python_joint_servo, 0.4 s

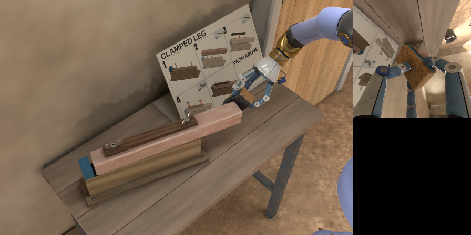R joints -3 53 -26 90 -103 -75 -8, 599 55 164, 16 74 -65, -64 58 50, 41, tips 0 -13 145, 33 16 145, -32 15 146. Torso joints 583. Base. Camera 76 853 1153, 47 -45 -76, -70 -71 -1
arm.servo_j([-0.060, 0.928, -0.460, 1.579, -1.802, -1.311, -0.141])
arm.gripper.move(0.041)
arm.move_thumb(0.000, -0.013, 0.145)
arm.move_index(0.033, 0.016, 0.145)
arm.move_middle(-0.032, 0.015, 0.146)
torso.move(0.583)
base.move(0.000, 0.000, 0.000)

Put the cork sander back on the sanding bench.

arm.servo_j([-0.060, 0.969, -0.444, 1.538, -1.791, -1.305, -0.133])
arm.gripper.move(0.026)
arm.move_thumb(0.000, -0.008, 0.143)
arm.move_index(-0.007, 0.009, 0.127)
arm.move_middle(0.008, 0.009, 0.126)
